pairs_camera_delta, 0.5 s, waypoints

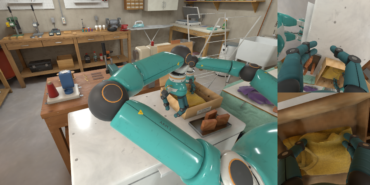R 311 1 1007, 0 79 62, 97 -15 19, 97, tips 0 -54 146, 12 60 146, -12 59 146. L 144 75 622, 1 85 53, -67 -38 63, 34, tips 0 26 146, 12 -25 146, -12 -25 147. Base. Camera 1424, 0 -85 -53

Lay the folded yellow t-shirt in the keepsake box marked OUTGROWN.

R: position x=-7 y=+3 z=-3 rotation rx=+0.0 ry=-1.9 rz=-1.3 grip=+6 thumb thumb_x=+0 thumb_y=+1 thumb_z=+1 index index_x=+0 index_y=+3 index_z=+1 middle middle_x=+0 middle_y=+6 middle_z=+1 | L: position x=+0 y=+0 z=+0 grip=-1 thumb thumb_x=+0 thumb_y=+0 thumb_z=+0 index index_x=+0 index_y=+0 index_z=+0 middle middle_x=+0 middle_y=+0 middle_z=+0 | base forward=+0 left=+0 turn_left=+0.0
